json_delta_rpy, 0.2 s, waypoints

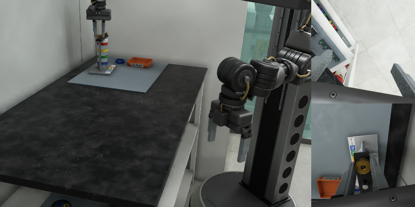R 515 -624 987, 0 0 -100, 85 -52 0, 26. L 549 347 880, 0 0 -100, 0 100 0, 110. Base. Camera 1145 935 1348, -49 -78 -39, -86 51 4

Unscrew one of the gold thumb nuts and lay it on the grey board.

{"right": {"position": {"x": 0.1, "y": 1.3, "z": 0.7}, "rotation": {"roll": 0.0, "pitch": 0.0, "yaw": 18.5}, "grip": 0.17}, "left": {"position": {"x": -0.1, "y": 0.4, "z": 0.0}}}
